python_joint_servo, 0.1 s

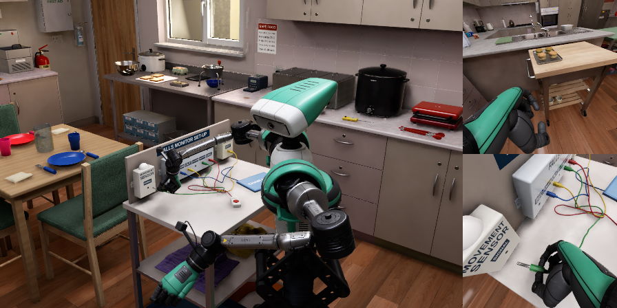R joints 84 60 -94 88 -118 76 -15, 573 -391 77, 57 18 -80, -41 -78 -47, 2, tips 18 34 106, 20 58 107, 7 45 63, -10 43 56, -22 42 51. L joints 69 109 -81 133 38 -50 119, 418 436 165, 44 -26 -86, -50 -86 0, 13, tips 17 -27 107, 17 -67 108, 7 -44 74, -10 -41 66, -21 -39 60. Torso joints 289. Base. Camera 192 1443 998, 3 -93 -37, -100 -3 1
right.servo_j([1.464, 1.053, -1.643, 1.531, -2.063, 1.321, -0.256])
right.gripper.move(0.002)
right.move_thumb(0.018, 0.034, 0.106)
right.move_index(0.020, 0.058, 0.107)
right.move_middle(0.007, 0.045, 0.063)
right.move_ring(-0.010, 0.043, 0.056)
right.move_little(-0.022, 0.042, 0.051)
left.servo_j([1.196, 1.911, -1.413, 2.319, 0.669, -0.871, 2.082])
left.gripper.move(0.013)
left.move_thumb(0.017, -0.027, 0.107)
left.move_index(0.017, -0.067, 0.108)
left.move_middle(0.007, -0.044, 0.074)
left.move_ring(-0.010, -0.041, 0.066)
left.move_little(-0.021, -0.039, 0.060)
torso.move(0.289)
base.move(0.000, 0.000, 0.000)

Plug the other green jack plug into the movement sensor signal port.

right.servo_j([1.443, 1.002, -1.628, 1.450, -2.049, 1.315, -0.160])
right.gripper.move(0.000)
right.move_thumb(0.019, 0.042, 0.103)
right.move_index(0.020, 0.050, 0.103)
right.move_ring(-0.010, 0.042, 0.056)
right.move_little(-0.021, 0.041, 0.051)
left.servo_j([1.196, 1.912, -1.413, 2.320, 0.669, -0.870, 2.082])
left.move_index(0.018, -0.066, 0.108)
left.move_ring(-0.010, -0.041, 0.065)
